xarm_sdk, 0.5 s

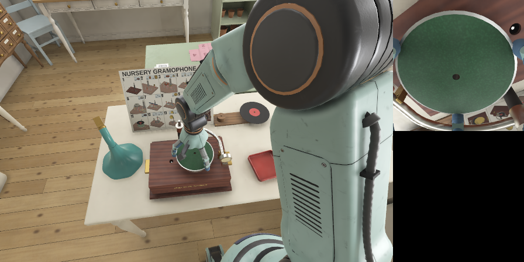R 384 159 151, 0 -1 -100, 88 47 -1, 136, tips 0 -79 147, 65 36 147, -64 36 148. Base. Head -8 54. Camera 43 200 759, 58 -8 -81, -14 -99 0
arm.set_servo_cartesian([383.9, 159.2, 151.5, -179.7, 0.2, 117.9])
arm.set_gripper_position(813)
arm.move_thumb(0.0, -79.3, 146.9)
arm.move_index(65.3, 36.3, 147.2)
arm.move_middle(-64.5, 36.0, 147.7)
base.move(0.0, 0.0, 0.0)
head.move(-8.1, 54.0)

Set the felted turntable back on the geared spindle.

arm.set_servo_cartesian([384.4, 159.5, 140.4, -179.7, 0.2, 117.9])
arm.set_gripper_position(724)
arm.move_thumb(0.0, -58.3, 151.1)
arm.move_index(32.8, 19.1, 150.4)
arm.move_middle(-32.5, 18.9, 150.7)
head.move(-8.3, 54.0)
